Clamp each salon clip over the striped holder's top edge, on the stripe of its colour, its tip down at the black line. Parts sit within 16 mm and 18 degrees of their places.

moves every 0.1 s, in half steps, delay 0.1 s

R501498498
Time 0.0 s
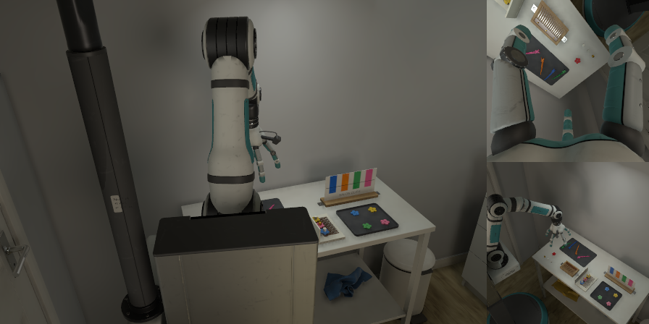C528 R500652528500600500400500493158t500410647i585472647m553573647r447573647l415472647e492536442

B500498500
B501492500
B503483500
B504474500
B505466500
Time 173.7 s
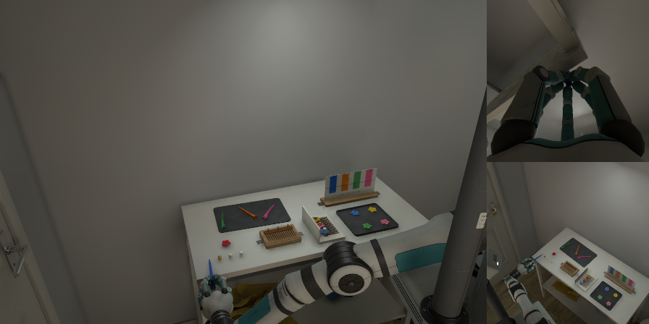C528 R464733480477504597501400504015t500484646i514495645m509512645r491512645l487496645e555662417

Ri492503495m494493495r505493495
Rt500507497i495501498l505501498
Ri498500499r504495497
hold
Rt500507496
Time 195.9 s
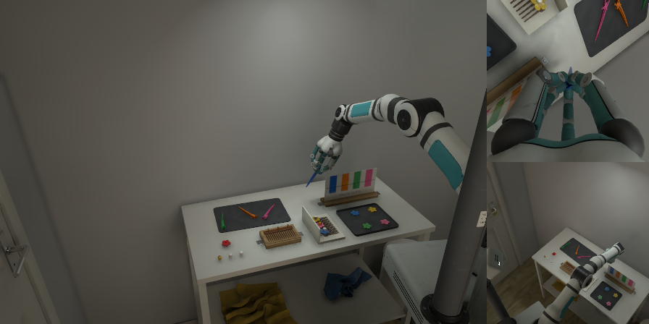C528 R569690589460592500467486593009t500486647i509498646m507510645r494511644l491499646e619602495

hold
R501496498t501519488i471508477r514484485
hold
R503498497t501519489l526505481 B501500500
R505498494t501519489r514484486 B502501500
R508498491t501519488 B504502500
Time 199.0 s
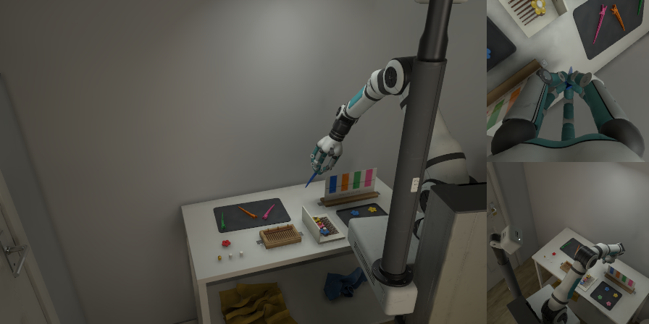C528 R569690588460592499466486593009t500486647i509498646m508509644r494511644l490498646e610573507

R506498490t502519488 B504502500
R506498492t502519488 B503501500
Rt502519488
Rt502519487
Rt502519488
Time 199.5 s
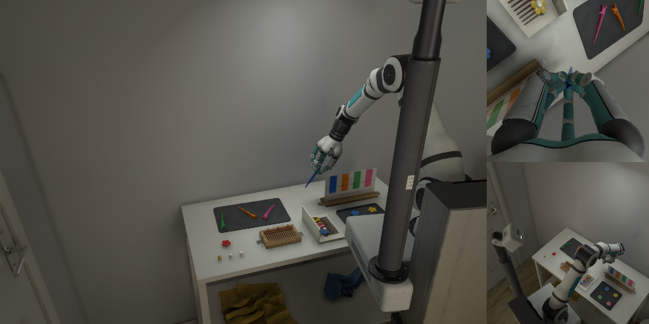C528 R569690588460592499466486593009t500486647i509498646m508509644r494510644l490498646e610572508

Rt502519488
Rt502519488m484473472
Rt502519488
Rt503519488
Rt503519488m484473473r511486489
Rt503519488
Rt503519488
Rt503519488
R506500500496500499500t503519488
R510502503488500498500t503519488
R515506504484500497500t503519488
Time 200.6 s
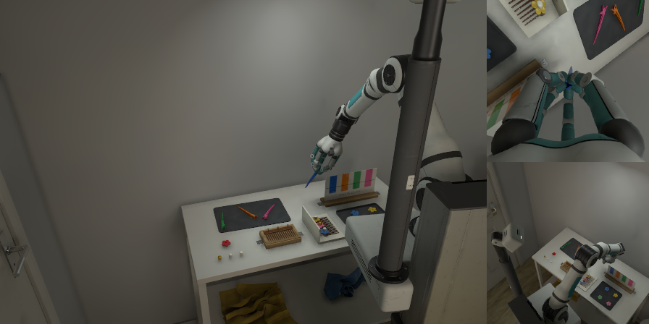C528 R569690588461592497466489593009t500486647i509498646m507509644r494510644l490498646e610574510

R516508506480500496500t503519488l525504483
R516506506480498493500t503519488
R516506506480498493500t503519488
R517506504481500492500t503519488
R519508505484500491500t503519488
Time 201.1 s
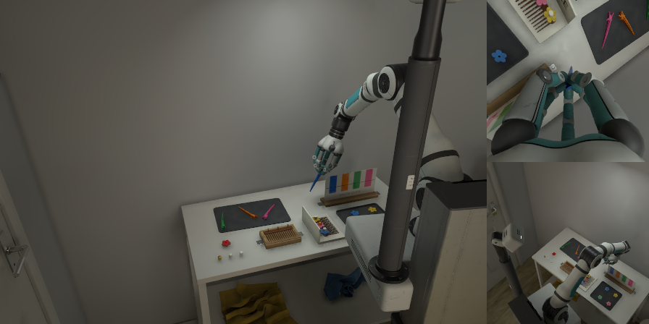C528 R573693590466592479466509593009t500486647i509498646m507509644r494510644l490498646e610583518

R517508504485500493500t503519488
R514506502488502495500t503519488
R510504501494502498500t503519488
R506500500498500499500t503519488
Rt503519488r510487490l525503482
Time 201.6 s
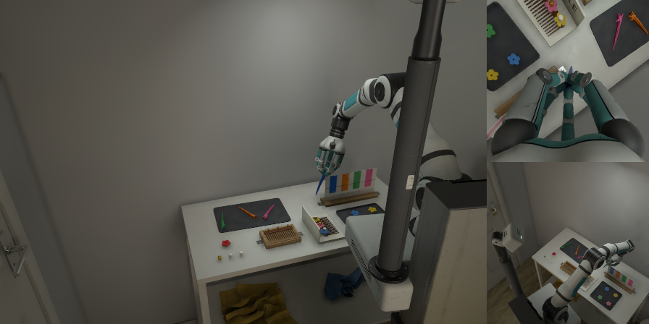C528 R577695591470590470467520592009t500486647i509498646m507509644r494510644l490498646e610589522

Rt503519488
Rt503519488
Rt503519488
Rt503519488m483473473
R503498500t503519488
R504498501t503519488
R506500502t503519488
R507500501t503519488
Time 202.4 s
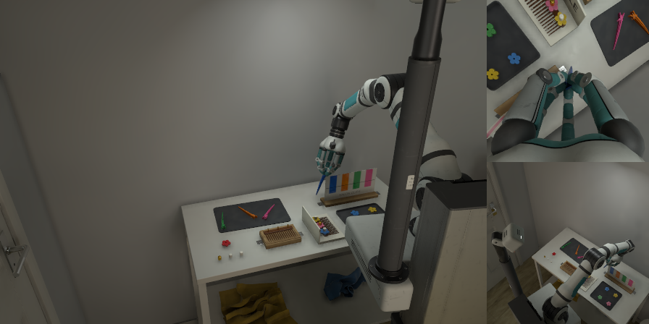C528 R577695591471591470467520592009t500486647i509498646m507509644r494510644l490498646e610589522

Rt503519488
R504498498t503519488
Rt503519488
Rt503519488
Rt503519488
Rt503519488
Rt503519488
Rt503519488
R503498497t503519488
R505498497t503519488
R507498498t503519488
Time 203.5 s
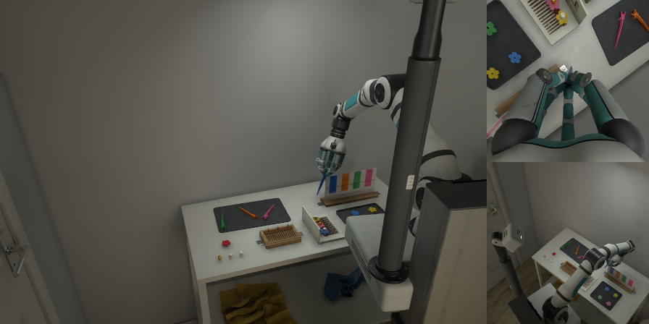C528 R578695592471591470467520592009t500486647i509498646m507509644r494510644l490498646e610589522

Rt503519488
Rt503519488
Rt503519488
Rt503519488
Rt503519488m484473473
Rt503519488r510488491
Rt503519488
Rt503519488
R503498497t503519488
Rt503519488
Rt503519488
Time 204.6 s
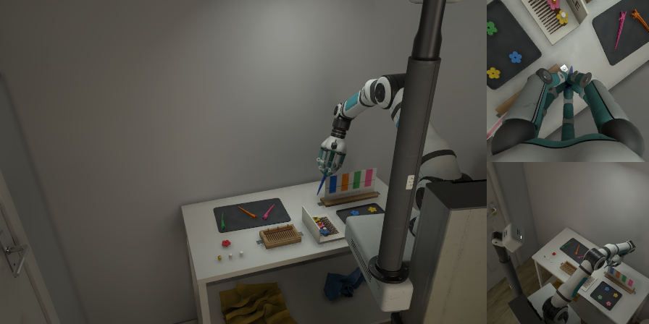C528 R578695592470591470467520592009t500486647i509498646m507509644r494511645l490498646e610589522

Rt503519488
Rt503519488
Rt503519488
Rt503519488
Rt503519488
Rt503519488
R501498496t503519488
R498498496t503519488
Rt503519488
R501500496t503519488
R504500498t503519488
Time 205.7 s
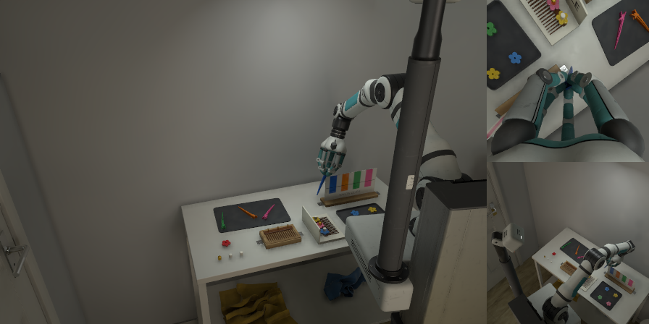C528 R578695591471591470467520592009t500486647i509498646m507509644r494511645l490498646e610589522

R507500498t503519488
Rt503519488
Rt503519488
Rt503519488
Rt503519488
Rt503519488
Rt503519488
Rt503519488
Rt503519488
R503498497t503519488r509488491
R500496497t503519488
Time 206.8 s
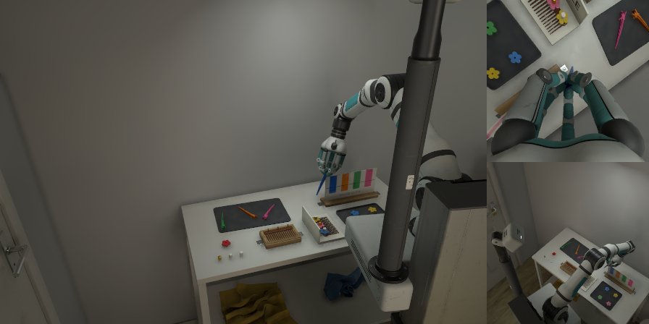C528 R578696591470591470467520592009t500486647i509498646m507509644r494511645l490498646e610589522

R497496497t503519488
Rt503519488
R498498499t503519488l526503482
R500498500t503519488
Rt503519488
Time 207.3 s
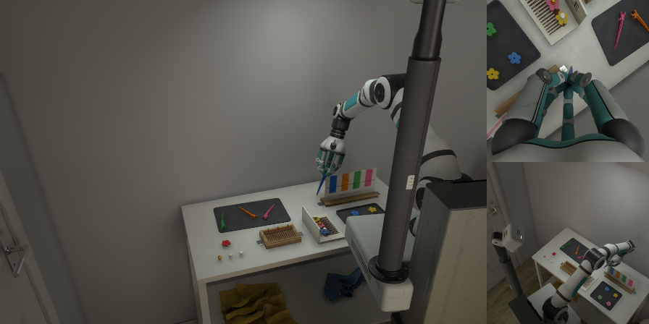C528 R577696591471591470467520592009t500486647i508498646m507509644r494510645l490498646e610590522

Rt503519488
Rt503519488
Rt503519488
Rt503519488
Rt503519488
Rt503520488
Rt503520488
R506498500t503519488
R507498501t503520487
R507500501t503520487
R506500500t503520487
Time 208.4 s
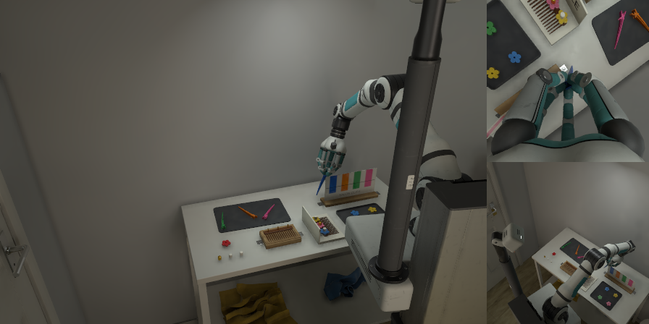C528 R578696592470591469467520592009t500486647i509498646m507509644r494510645l490498646e610590522

Rt503520488
Rt503520488
Rt503520488
Rt503520488
Rt503520488
Rt503520488
R503498497t503520488
R500498497t503520487
R500496497t503520487
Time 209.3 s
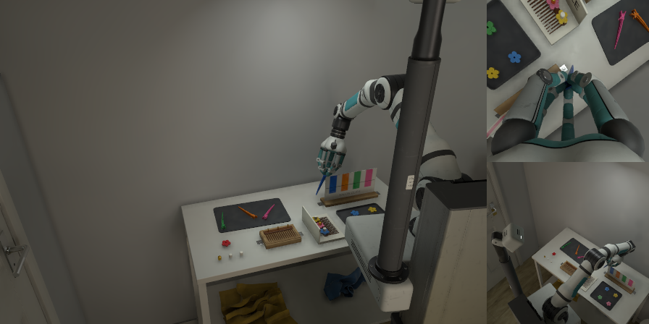C528 R578696592470590469467520592009t500486647i508498646m507509644r494510645l490498646e610590522

R501496496t503520487m484473472
R502496494t503520487
R504498495t503520488m484473473
R504498498t503520487r510489492
Rt503520487
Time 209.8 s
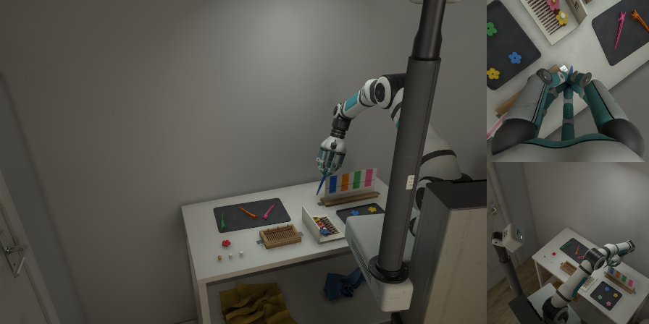C528 R578695591471591470467520592009t500486647i508498646m507509644r494510645l490498646e610589522

Rt503520487
Rt503520487
Rt503520487i472508478
Rt503520487
Rt503520487
Rt503520487
R501498498t503520487
R503498500t503520487
Rt503520487
R506498500t503520487
R506500500t503520487
Rt503520487
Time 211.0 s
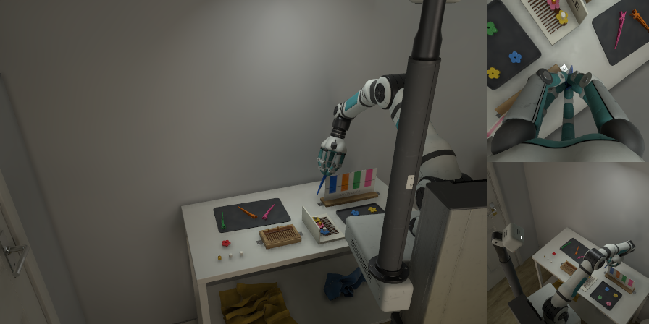C528 R579695592471591470467520592009t500486647i508498646m507509644r494511645l490498646e610590522

R504498498t503520487r509488491
Rt503520487
Rt503520487
Rt503520487
Rt503520487
Rt503520487
R504500498t503520487
R503502497t503520487
R501502498t503520487
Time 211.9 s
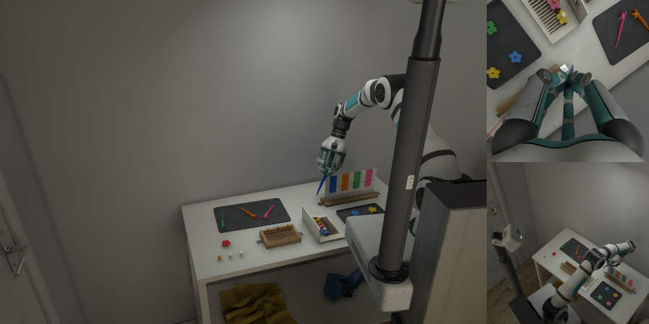C528 R579696592470591470467520592009t500486647i509498646m507509644r494511645l490498646e611590522

R501504498t503520487l526503481
Rt503520487
Rt503520487
Rt503520487
Rt503520487
Rt503520487
Rt503520487
Rt503520487
R503502497t503520487
R503500497t503520487r508488491
Rt503520487
R504498495t503520487
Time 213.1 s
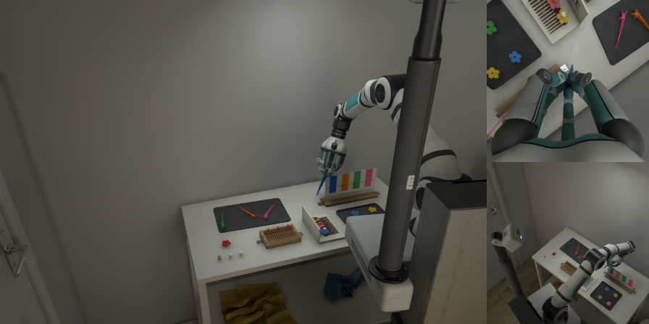C528 R579696592470591470467520592009t500486647i508498646m507509644r494510645l490497646e611590522

Rt503520487
Rt503520487
Rt503520487
Rt503520487
Rt503520487
Rt503520487
Rt503520487
Rt503520487i473508479
R504496498t503520487
Rt503520487
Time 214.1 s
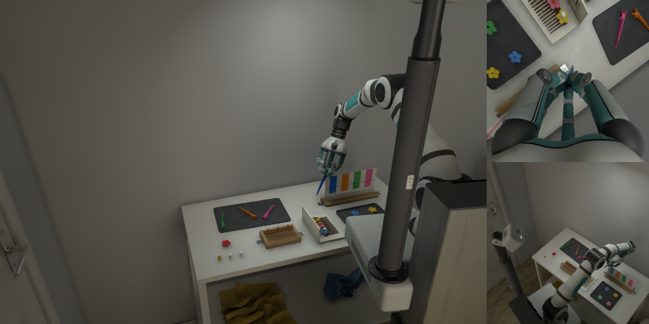C528 R579696592470591470467520592009t500486647i508498646m507509644r494511645l490498646e611589522

R505494497t503520487
Rt503520487
Rt503520487
Rt503520487
Rt503520487
Rt503520487
Rt503520487
Rt503520487
Rt503520487
R507492498t503520487
Rt503520487l526504481
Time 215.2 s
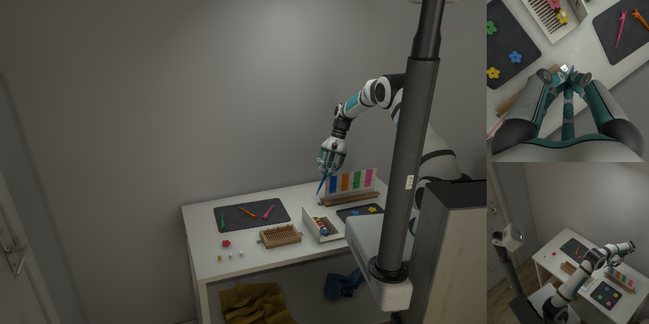C528 R579696592470591470467520592009t500486647i509498646m507509644r494511645l490498646e611589522

R506490500t503520487
Rt503520487
Rt503520487
Rt503520487
Rt503520487
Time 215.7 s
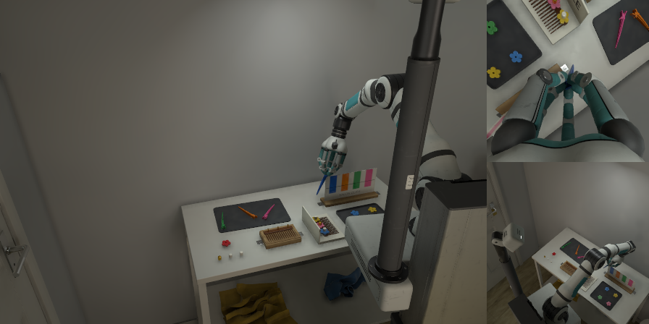C528 R579695592470591470467520592009t500486647i508498646m507509644r494511645l490498646e611589522

Rt503520487
Rt503520487
Rt503520487m485473473
R505490497t503520487
R507490498t503520487
R508488499t503520487
R510486498t503520487
R511484499t503520487
R511482499t503520487
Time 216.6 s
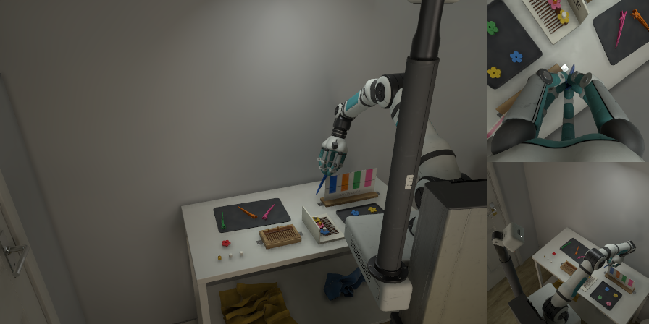C528 R579695592470591470467520592009t500486647i508498646m507509644r494511645l490498646e611589522

R511482499t500521485i472508477m485480482r513479481l528508478
hold
hold
hold
R504492498
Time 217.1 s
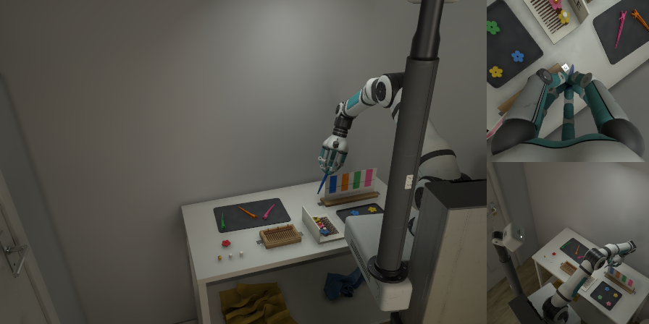C528 R581694592470591470467520592009t500487646i508499646m507510645r494511645l490499646e612588521

R498502499
R495506496
R495508496
R495508496494510498500i472508478r513480483
R495508496488520498500
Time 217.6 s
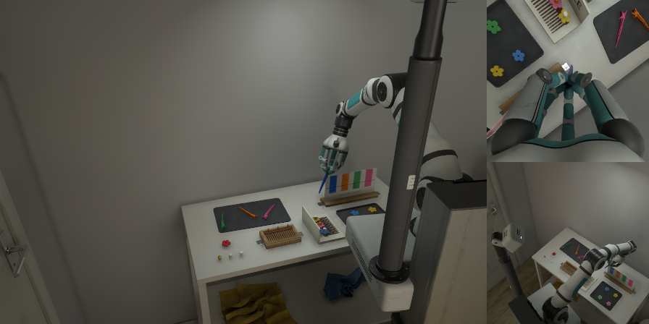C528 R580694592470591470470521593009t500487646i508498646m507510644r494511644l490499646e611589522

R497508497488524498500
R497508497488524498500
R495508496488524498500
R495508496490522497500
Rt500520487i472510477m484481483r511480484l527505479
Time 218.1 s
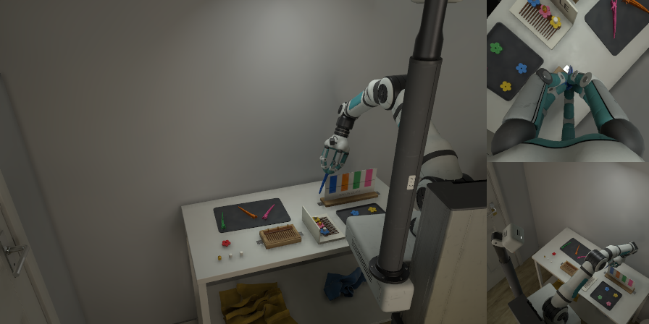C528 R580694592466588468491531595008t500487646i509497646m508509644r495511644l491499645e613591523

R495506496497504500500
hold
hold
R498504496501502498500
R498500496504502498500
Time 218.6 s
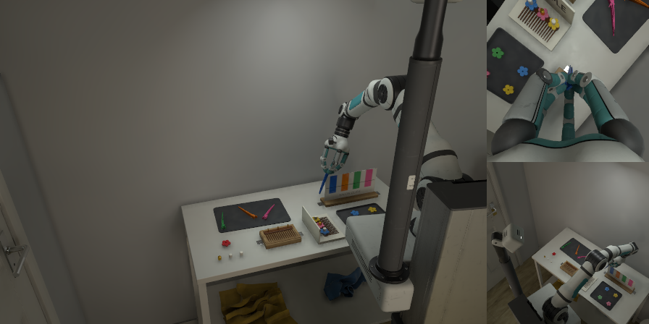C528 R580694592466588468493531595008t500487646i509497646m508509644r495511644l491499645e613590523

R497498495507502495500i471511477m483481483r510480485l527504480
R498496493508504494500
R497496495505502491500
R497496495503500490500i471512476m482481482l528503480
R498496496504502493500
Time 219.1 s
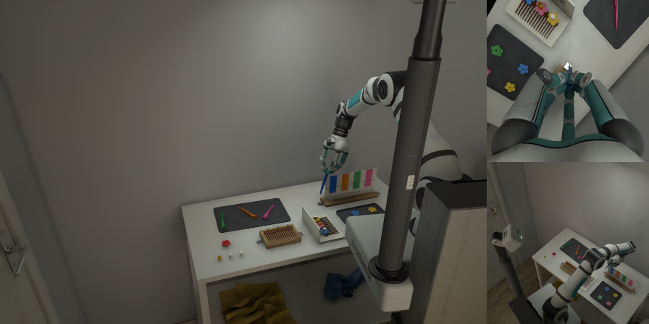C528 R580694592472592473496527596009t500487646i509498646m508509645r495511644l491500645e611586520

hold
hold
R501498496503500497500m482481481l528502480
R500496494504500493500
R496496492505502488500
